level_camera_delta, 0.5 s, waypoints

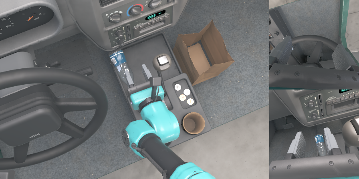R 12 882 211, -37 27 89, 93 8 36, 44. L -257 697 -100, 0 100 0, -100 0 1, 94. Camera 1829, 1 98 18, 100 -1 0

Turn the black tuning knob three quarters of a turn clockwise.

done
